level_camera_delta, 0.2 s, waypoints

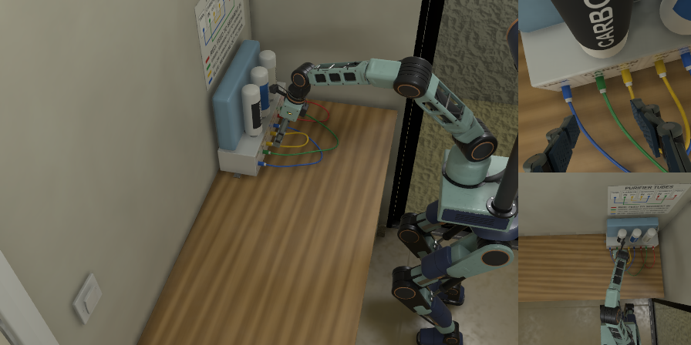R -1 1336 1508, -30 95 9, 28 0 96, 67. Base. Camera 1472, -4 71 70, 100 6 0

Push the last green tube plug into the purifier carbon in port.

R529459491500500499533 B500500500
